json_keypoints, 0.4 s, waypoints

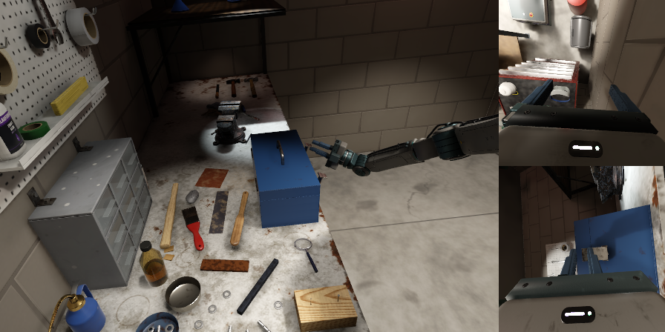R 353 -911 130, 84 -47 28, 31 0 -95, 20. L 525 709 531, 0 0 -100, 0 100 0, 110. Camera 644 187 787, -1 -83 -55, -99 7 -8
{"right": {"points": [252.3, -854.8, 97.0, 347.0, -910.7, 149.1, 359.4, -910.7, 111.1]}, "left": {"points": [525.0, 708.6, 651.0, 525.0, 773.6, 531.0, 524.9, 643.6, 531.1]}}

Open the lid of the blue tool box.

{"right": {"points": [253.5, -855.1, 96.8, 348.3, -911.0, 148.7, 360.6, -911.0, 110.7]}, "left": {"points": [526.4, 708.8, 650.4, 526.3, 773.8, 530.4, 526.3, 643.8, 530.4]}}
